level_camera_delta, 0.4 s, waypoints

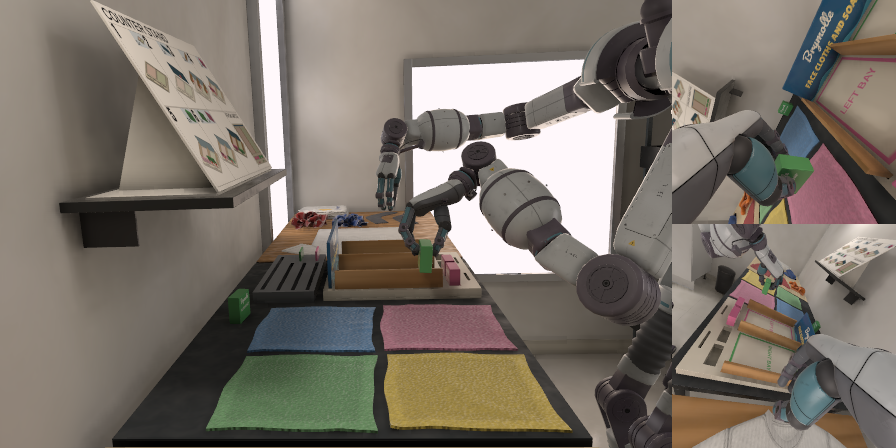R 168 256 1725, 0 100 1, -40 1 -92, 25, tips 21 35 153, 30 81 155, 6 81 155. L 194 285 1206, -17 83 -53, 99 13 -11, 22, tips 22 -35 153, 30 -77 154, 6 -77 155. Base. Camera 434, -1 18 98, 100 4 0

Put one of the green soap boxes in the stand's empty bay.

R500499500500500500499t500500500i500501500m500500500 L574501631499494497485t499482495i500510497m500508497 B500500500
